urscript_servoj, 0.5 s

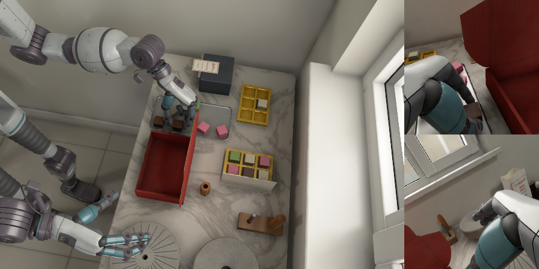R joints -3 15 -12 131 9 -43 68, 544 -71 972, 47 73 -50, 87 -48 11, 119, tips 21 -14 152, 30 130 154, 6 130 155. L joints -2 13 14 120 33 -69 15, 513 292 830, 8 -42 -91, -98 -21 0, 16, tips 21 -32 153, 23 -81 155, 9 -55 93. Torso joints 553. Base. Camera 749 -189 1792, -14 44 -89, 92 38 5
servoj([-0.0568, 0.2576, -0.2090, 2.2824, 0.1641, -0.7478, 1.1921]) # right
rq_move(0) # right
set_thumb([0.021, -0.014, 0.152]) # right
set_index([0.030, 0.130, 0.154]) # right
set_middle([0.006, 0.130, 0.155]) # right
servoj([-0.0325, 0.2309, 0.2383, 2.0896, 0.5774, -1.2116, 0.2641]) # left
rq_move(221) # left
set_thumb([0.021, -0.032, 0.153]) # left
set_index([0.023, -0.081, 0.155]) # left
set_middle([0.009, -0.055, 0.093]) # left
set_torso([0.553])
set_base([0.000, 0.000, 0.0000])

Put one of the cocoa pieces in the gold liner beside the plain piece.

servoj([-0.0251, 0.2373, 0.2422, 2.1072, 0.5797, -1.2350, 0.2770]) # left
rq_move(255) # left
set_thumb([0.022, -0.043, 0.151]) # left
set_index([0.025, -0.071, 0.153]) # left
set_middle([0.009, -0.054, 0.085]) # left
